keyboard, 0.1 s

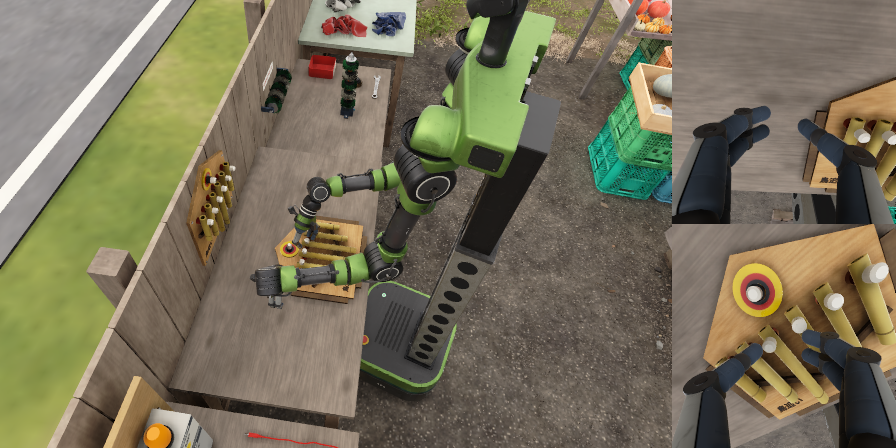R -63 1328 947, 0 100 0, 63 0 77, 43, tips 0 -32 145, 12 28 147, -12 27 147. L -141 1313 697, 0 100 0, 16 0 99, 30, tips 0 24 145, 12 -23 147, -12 -23 147. Base. Camera 2225, 3 79 61, 100 -4 0

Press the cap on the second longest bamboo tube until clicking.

R> d7 r1 w27 z18
